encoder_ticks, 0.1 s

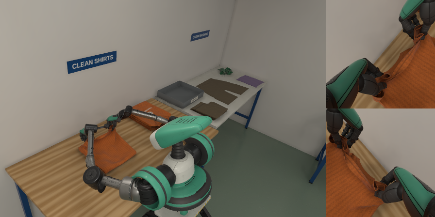R joints 93 29 -73 67 67 -57 17, 724 -104 917, 9 5 -100, 92 37 10, 1, tips 16 36 126, 22 51 126, 5 51 126, -13 47 122, -27 49 109. L joints 85 22 -59 67 53 -65 19, 722 81 918, 8 -3 -100, -94 34 -9, 1, tips 16 -35 125, 23 -51 126, 2 -51 126, -13 -48 122, -28 -49 109. Torso joints 180. Base. Camera -367 793 1964, 50 -70 -51, -76 -64 11
3104,2373,1221,2812,2807,1397,2242,1,16,36,126,22,51,126,5,51,126,-13,47,122,-27,49,109,3019,2303,1376,2812,2651,1308,2259,1,16,-35,125,23,-51,126,2,-51,126,-13,-48,122,-28,-49,109,180,0,0,2048

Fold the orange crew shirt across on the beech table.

3103,2325,1220,2721,2831,1389,2185,0,20,72,108,19,31,117,5,43,121,-12,47,121,-27,50,109,3027,2266,1372,2731,2667,1312,2212,0,19,-71,109,18,-31,116,4,-40,120,-13,-47,122,-28,-49,109,180,0,0,2048
